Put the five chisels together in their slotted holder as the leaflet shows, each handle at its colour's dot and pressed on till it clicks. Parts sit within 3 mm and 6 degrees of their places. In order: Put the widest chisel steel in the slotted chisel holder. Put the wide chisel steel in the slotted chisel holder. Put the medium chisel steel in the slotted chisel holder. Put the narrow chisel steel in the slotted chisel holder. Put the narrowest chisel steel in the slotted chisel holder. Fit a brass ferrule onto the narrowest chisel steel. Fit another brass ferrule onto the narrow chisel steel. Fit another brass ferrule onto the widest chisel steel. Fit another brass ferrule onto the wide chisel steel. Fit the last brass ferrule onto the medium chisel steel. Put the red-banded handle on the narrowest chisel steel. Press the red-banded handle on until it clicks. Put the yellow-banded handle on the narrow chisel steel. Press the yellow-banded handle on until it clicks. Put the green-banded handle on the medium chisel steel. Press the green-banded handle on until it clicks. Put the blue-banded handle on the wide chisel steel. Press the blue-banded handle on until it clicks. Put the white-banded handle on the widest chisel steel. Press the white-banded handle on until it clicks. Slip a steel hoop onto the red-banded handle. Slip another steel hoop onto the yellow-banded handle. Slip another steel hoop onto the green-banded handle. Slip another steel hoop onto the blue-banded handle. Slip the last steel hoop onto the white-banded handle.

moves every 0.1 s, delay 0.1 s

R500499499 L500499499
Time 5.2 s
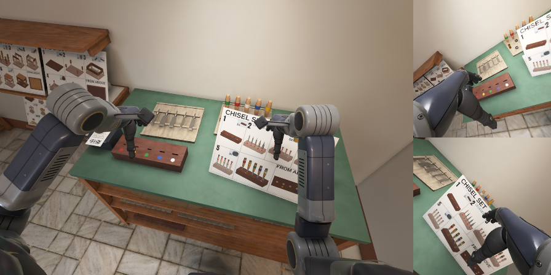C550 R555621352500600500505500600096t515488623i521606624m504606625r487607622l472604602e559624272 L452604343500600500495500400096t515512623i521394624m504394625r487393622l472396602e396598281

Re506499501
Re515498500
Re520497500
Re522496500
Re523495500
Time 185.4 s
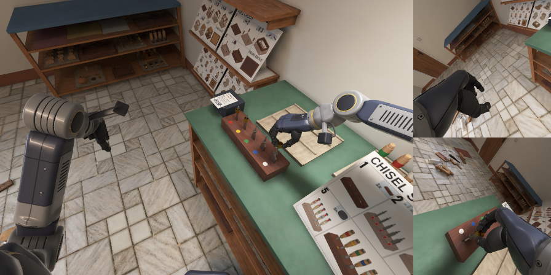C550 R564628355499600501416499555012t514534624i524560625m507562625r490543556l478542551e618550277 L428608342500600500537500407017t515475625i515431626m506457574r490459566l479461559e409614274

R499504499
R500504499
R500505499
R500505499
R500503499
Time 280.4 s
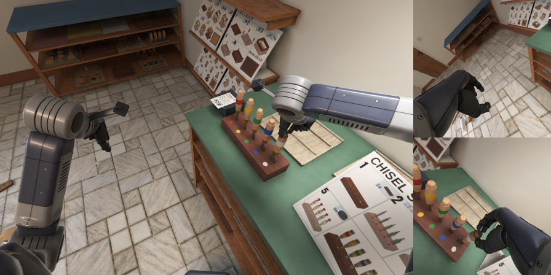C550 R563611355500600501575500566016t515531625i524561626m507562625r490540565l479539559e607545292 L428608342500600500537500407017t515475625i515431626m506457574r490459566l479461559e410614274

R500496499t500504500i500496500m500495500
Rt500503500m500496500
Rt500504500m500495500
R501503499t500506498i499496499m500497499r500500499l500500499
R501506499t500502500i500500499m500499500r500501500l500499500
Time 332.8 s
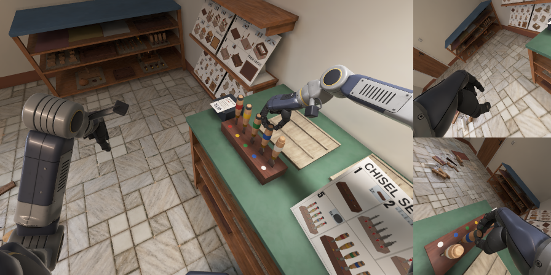C550 R557619369498600500416498555018t515530624i524563625m507562625r490543556l478542551e610548288 L428607342500600500537500407017t515475625i515431626m506457574r490459566l479461559e410614274

R500503499t499500500i500499500m500501500
R500504499t499498500i500501500m500502500
Rt499497500i500503500m500503500
Rt500496500i500504500m500504500
Rt500495500i500506500m500507500r500499502l500499501
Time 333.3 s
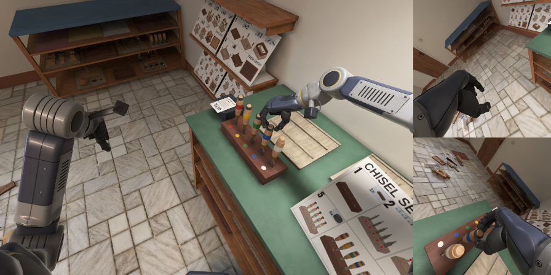C550 R557621369498600500416498555024t515527624i524566625m507565625r490543556l478542551e610549288 L428607342500600500537500407017t515475625i515431626m506457574r490459566l479461559e410614274

Ri500504500m500506500r501497503l500500503
R500499499r500498506l500499504
R500493499r500499504l501497504e498493501
R500483499i500501500r500500503l501498505
R507478496499502499500r500500502
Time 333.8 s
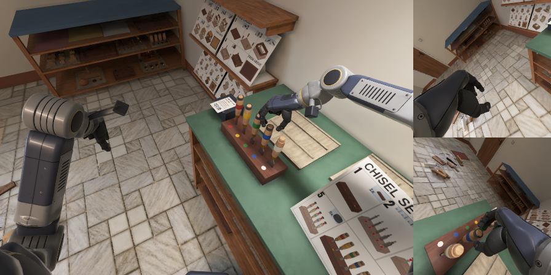C550 R557619369498600500416498555033t515522624i524571625m507571625r490540562l478539556e610548288 L428607342500600500537500407017t515475625i515431626m506457574r490459566l479461559e410614274

R520480491498504499500r500500502
R532488485497506498500r500500502l500500502e511488482
R542497481496507497500r500500502e514495479
R547503480496507498500r500500502e517506476
R548508480497508498500e516507476
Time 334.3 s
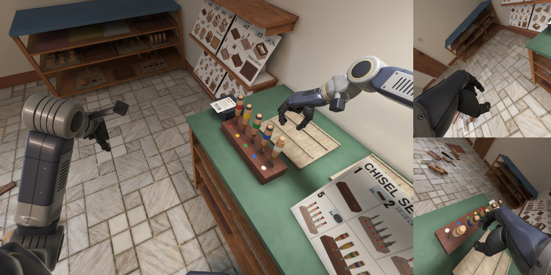C550 R573612363501600495422504563034t515522624i524571625m507571625r490540565l478539560e615541280 L428607342500600500537500407017t515475625i515431626m506457574r490459566l479461559e410614274

R547510480497508497500e513503476
R546512480498507498500e511503478
R545513479498507498500
R545514479499507498500
R545515479499507498500e508508480
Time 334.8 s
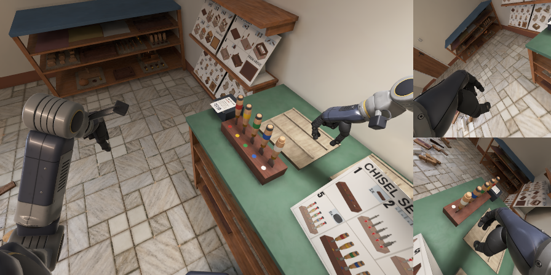C550 R599619351504599491432509573034t515522624i524571625m507571625r490540566l478539560e622544266 L428607342500600500537500407017t515475625i515431626m506457574r490459566l479461559e410614274

R545516479500507498500e507508481
R544517479500507499500e506510481
R543519479500507499500
R542520478501507499500
R542521478502507499500e504517481
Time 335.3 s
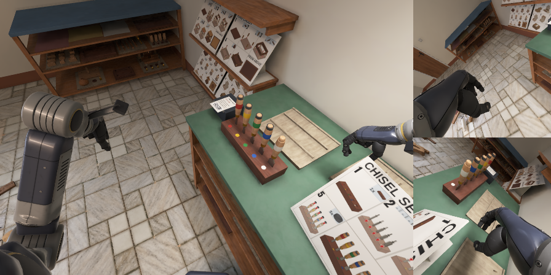C549 R624629340504599490443511581034t515522624i524571625m507571625r490540566l478539560e626549255 L428607342500600500537500407017t515475625i515431626m506457574r490459566l479461559e409614275

R540522477502507500500e503518484
R539524476502507500500e502521487
R538526475502506500500e500524486
R536528475503506500500e499525488
R532530474504507501500e498527488
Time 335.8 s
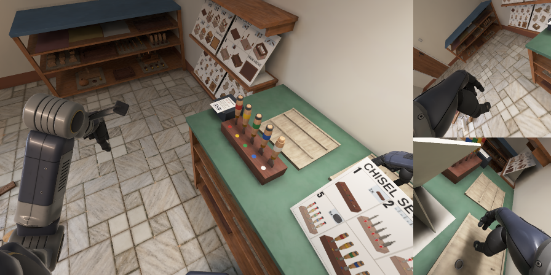C549 R646643327503600494454507588034t515522624i524571625m507571625r490540566l478539560e627561245 L428608342500600500537500407017t515475625i515431626m506457574r490459566l479461559e410614274

R528531472504507501500e497527488
R521528475503505501500
R513522481502504501500
R506512489502503500500
R502504495501501500500
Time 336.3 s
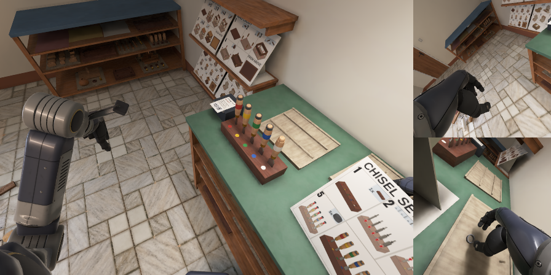C549 R657658315500600499463500593034t515522624i524571625m507571625r490540566l478539560e625574240 L428607342500600500537500407017t515475625i515431626m506457574r490459566l479461559e409614274

R499500498
hold
R499499499
hold
R499500499
R499505499
R499512499
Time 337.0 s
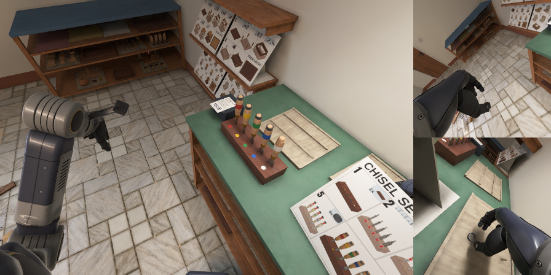C549 R658659315500600500463500593034t515522624i524571625m507571625r490540566l478539560e625576239 L428607342500600500537500407017t515475625i515431626m506457574r490459566l479461559e409614274

R499517499
R500519499
R499516499
R499512499
R499506499
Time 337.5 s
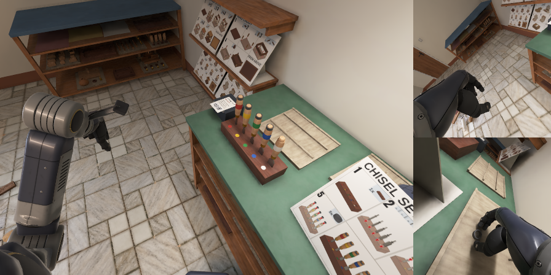C549 R658668315500600500463500593034t515522624i524571625m507571625r490540566l478539560e623582243 L428607342500600500537500407017t515475625i515431626m506457574r490459566l479461559e409614274

hold
hold
Rt501504500i500497500m500496500
Rt501505500i500496500m500495500
Rt501505500m500495500
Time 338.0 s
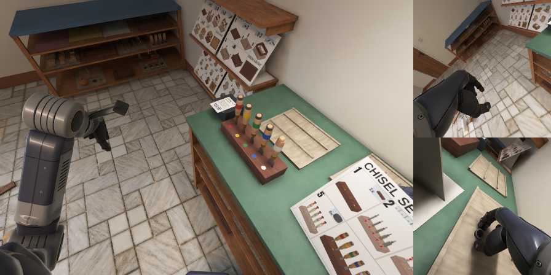C549 R658669315500600500463500593031t514523624i524570625m507569625r490540566l478539560e623583244 L428607342500600500537500407017t515475625i515431626m506457574r490459566l479461559e409614274

Rt501505500i500496500m500495500
Rt500505500i500496500
Rt500501500i499501500m500499500
Rt501508498i499498500m499497499r500500499l501500499
Rt501514497i499495499m499494498r500500497l501500497
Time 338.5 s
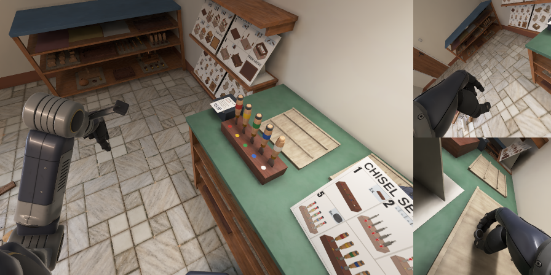C549 R658669315500600500463500593023t515527625i524566625m507564625r490540566l478539560e623583243 L428607342500600500537500407017t515475625i515431626m506457574r490459566l479461559e410614275

Rt501516495i499492498m499492497
Rr500500497l501500497
R499498500t501513496i499493498m500492497r500500497l501500497
R498489501499499500500t501513496e503490501
R496479504498497500500i499493498r500500497l500500498e506483502
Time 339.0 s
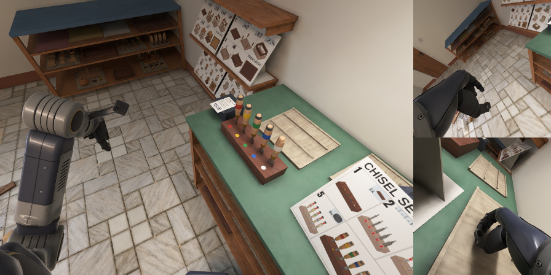C549 R658669315500600500463500593017t516531624i523564625m506562625r490540561l479539555e623583243 L428607342500600500537500407017t515475625i515431626m506457574r490459566l479461559e409614274

R486472512496493502500t500514496l500500498e506479510
R475469521493489503500r500501497l500500498
R468469525492488503500
R464471525493488503500l500501499
R463472523495488503500e500481522
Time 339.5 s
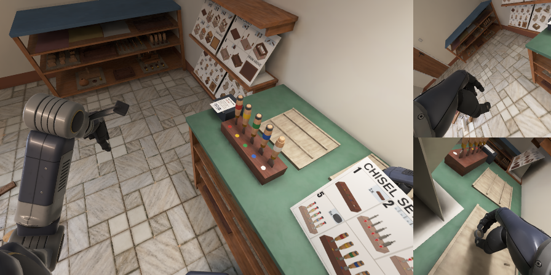C549 R646654324497599489448508585017t515531624i523564625m506562625r490541558l479539553e625573250 L428608342500600500537500407017t515475625i515431626m506457574r490459566l479461559e410614274

R462472521496489503500r499501499l500501499e499481520
R461473520497490503500e498484519
R460474519499490502500e498486516
R459474518500491502500r500502499l500501499e498487514
R458474517501491502500e497485511
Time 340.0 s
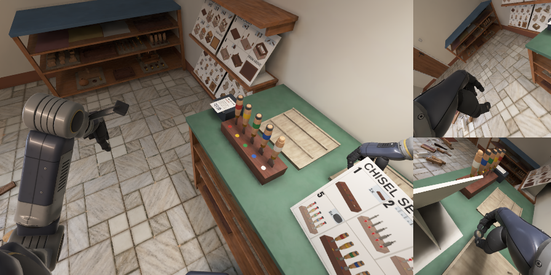C549 R625640336496598482431510572017t515531624i523564625m506562625r490541557l478540552e625563259 L428607342500600500537500407017t515475625i515431626m506457574r490459566l479461559e410614274

R457475516503492501500e498485510
R457475515504493501500e499487507
R457476513504493501500e498490506
R456477512506493500500e497488506
R455478511507494499500e498486505 Le499501502
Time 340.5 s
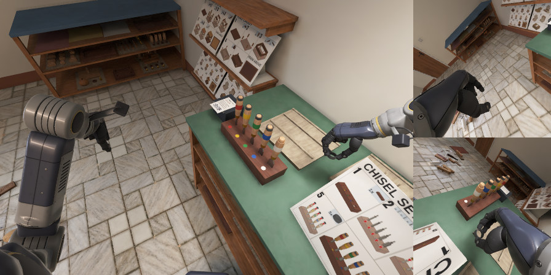C549 R602627345496599487421505561017t515531624i523564625m506562625r490543556l478541551e624555264 L428608342500600500537500407017t515475625i515431626m506457574r490459566l479461559e410615274

R454478510507495498500e497487506
R454478510508496498500e496485508
R453482508506497499500e494486511
R453484509504499500500e491486517
R455488509e489490521
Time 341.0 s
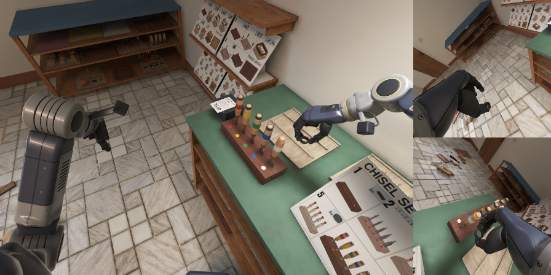C549 R577615352500600499417501555017t515531624i523564625m506562625r490543556l478541551e622546268 L428607342500600500537500407017t515475625i515431626m506457574r490459566l479461559e410614274

R465495507e490495519
R476500505e492498515
R489501501
R497500499
Rt499513496
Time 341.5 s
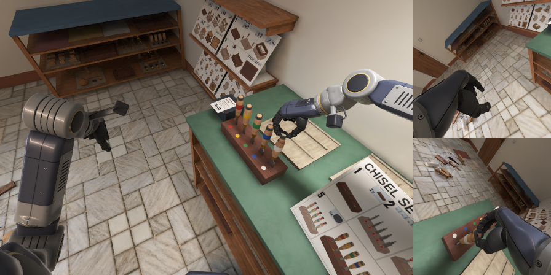C550 R563614355500600500417500555017t515531624i523564625m506562625r490543556l478541551e618542275 L428608342500600500537500407017t515475625i515431626m506457574r490459566l479461559e410614274

hold
hold
R501500500
R502501500500500501500
R502501500
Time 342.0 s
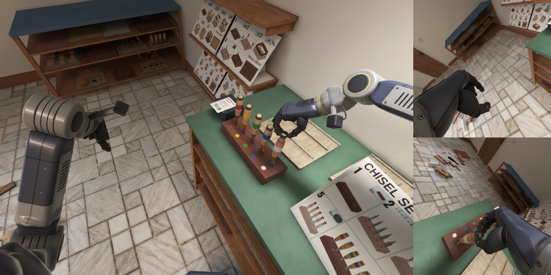C550 R564614355500600500417500555017t514531624i523564625m506562625r490543556l478541551e618543275 L428608342500600500537500407017t515475625i515431626m506457574r490459566l479461559e410614274

R502501499
R501503499
R500504499
R499504499
R499504499
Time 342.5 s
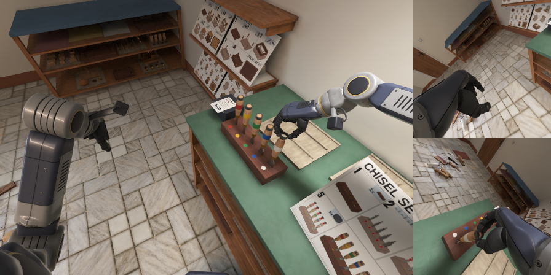C550 R564616356499600500417499555017t514531624i523564625m506562625r490543556l478541551e619545275 L428608342500600500537500407017t515475625i515431626m506457574r490459566l479461559e410614274

R500505499
R500505499
R500504499
R500504499
hold
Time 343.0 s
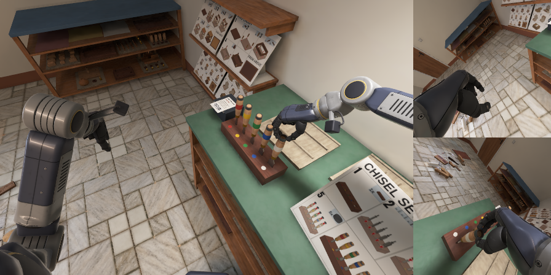C550 R564619356499600500417499555017t514531624i523564625m506562625r490543556l478541551e619547276 L428608342500600500537500407017t515475625i515431626m506457574r490459566l479461559e410614274

hold
hold
R498502497t500507498i500496499m500496498
R497504497t500499500i500499500m500499500
R498503497t500499500i500502500m500501500
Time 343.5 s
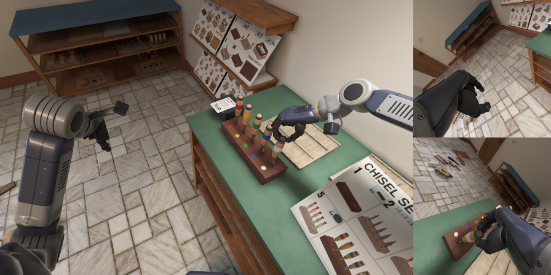C550 R564620355499600500417499555018t514530624i524564625m506562625r490543556l478541551e619547276 L428608342500600500537500407017t515475625i515431626m506457574r490459566l479461559e410614274

Rt500498500i500503500m500503500
Rt500497500i500504500m500504500
Rt500495500i500506500m500508500r500499502l500499501
Rt501495500i500503500m500506500r500497503l501497503
R499498499i500502500r500499505l501498505
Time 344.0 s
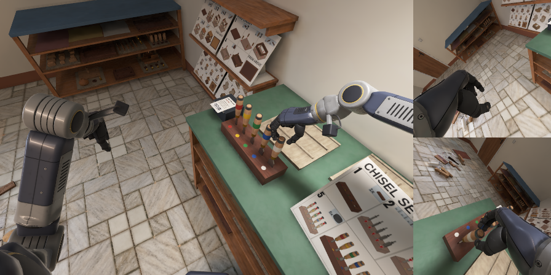C550 R564621355499600500417499555030t514525624i524570625m506569625r490542557l478541552e619548276 L428608342500600500537500407017t515475625i515431626m506457574r490459566l479461559e410614274

R499489499r500499504e499493500
R501478499e499487498
R509467496500502501500r500500502l500501503e502483490
R517462491500504501500r500500502e508491480
R527466486500507500500r500500502l500500502e513501471
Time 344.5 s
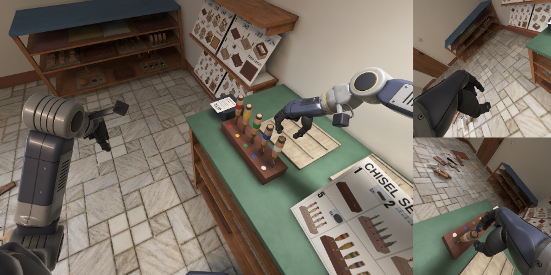C550 R566610354498600500418498557033t515523624i524571625m506571625r490541562l478539557e619542273 L428607342500600500537500407017t515475625i515431626m506457574r490459566l479461559e410614274

R537474483500511500500r500500502l500500501e513501467
R542482482500512500500r500500502e510495466
R541487482500512500500r500500502l501500501e507493467
R531492485500509500500e504495476
R520496490499506500500
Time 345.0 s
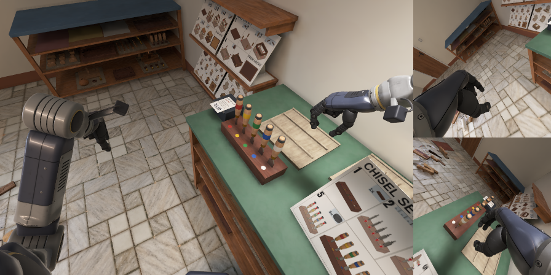C549 R586599345498600501431498572033t515523624i524571625m506571625r490541565l479539559e625540255 L428607342500600500537500407017t515475625i515431626m506457574r490459566l479461559e409614274

R510499495
R503499498500501500500
hold
hold
hold
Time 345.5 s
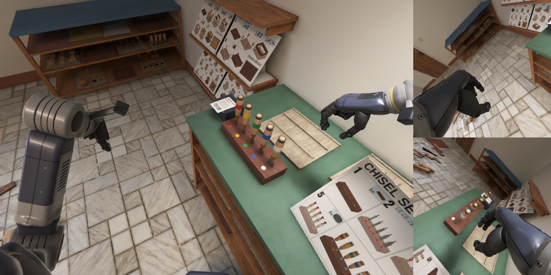C549 R590598343498600501434498575033t515523624i524571625m506571625r490541566l479539559e626540250 L428608342500600500537500407017t515475625i515431626m506457574r490459566l479461559e410614274

hold
hold
R499500499
hold
hold
